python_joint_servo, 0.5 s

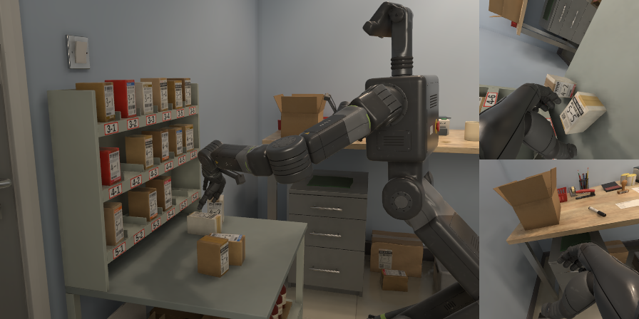R joints 10 44 0 134 -2 -100 118, 449 -422 960, 77 0 -64, 0 -100 0, 75, tips 15 2 124, 21 92 125, 4 92 125, -13 92 122, -27 90 109. L joints 50 62 -54 89 98 -47 -81, 538 314 822, 46 7 -88, -15 99 0, 75, tips 15 -1 124, 21 -91 125, 3 -91 125, -12 -92 121, -28 -93 108. Torso joints 264. Base. Camera -269 1438 1237, 51 -84 -19, -86 -52 -1
right.servo_j([0.174, 0.772, 0.000, 2.335, -0.030, -1.749, 2.066])
right.gripper.move(0.075)
right.move_thumb(0.015, 0.002, 0.124)
right.move_index(0.021, 0.092, 0.125)
right.move_middle(0.004, 0.092, 0.125)
right.move_ring(-0.013, 0.092, 0.122)
right.move_little(-0.027, 0.090, 0.109)
left.servo_j([0.870, 1.076, -0.950, 1.556, 1.706, -0.821, -1.409])
left.gripper.move(0.075)
left.move_thumb(0.015, -0.001, 0.124)
left.move_index(0.021, -0.091, 0.125)
left.move_middle(0.003, -0.091, 0.125)
left.move_ring(-0.012, -0.092, 0.121)
left.move_little(-0.028, -0.093, 0.108)
torso.move(0.264)
base.move(0.000, 0.000, 0.000)

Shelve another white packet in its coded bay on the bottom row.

right.servo_j([0.181, 0.771, -0.008, 2.339, -0.036, -1.756, 2.066])
right.move_little(-0.028, 0.093, 0.107)
left.servo_j([0.866, 1.077, -0.947, 1.552, 1.714, -0.820, -1.419])
left.move_thumb(0.016, -0.001, 0.124)
left.move_middle(0.004, -0.092, 0.125)
left.move_little(-0.028, -0.094, 0.108)
base.move(0.010, -0.039, 0.000)
